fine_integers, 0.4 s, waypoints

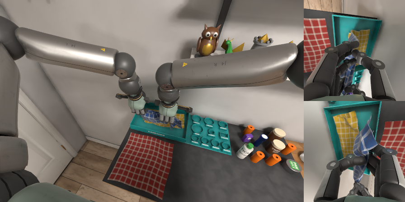R 558 79 158, 36 0 -93, -93 -5 -36, 0, tips 0 13 119, 23 24 147, 0 11 141, -23 18 146. L 551 216 163, 37 0 -93, 93 4 37, 0, tips 0 3 143, 23 1 143, 0 -12 148, -23 2 143. Base. Camera 134 28 650, 69 22 -69, 31 -95 0
55822,7895,15754,-20703,19734,-3884,0,0,1299,11920,2303,2387,14677,0,1124,14088,-2303,1811,14634,55060,21571,16329,19705,20528,3769,0,0,335,14298,2303,118,14327,0,-1208,14796,-2303,222,14318,0,0,0

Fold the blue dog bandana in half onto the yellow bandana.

56490,8041,14022,-21903,18889,-3824,78,0,1560,11762,2303,2372,14671,0,273,13840,-2303,1822,14629,54332,21700,14626,18710,21548,3321,0,0,-755,13695,2303,132,14329,0,215,14276,-2303,136,14356,6,23,6
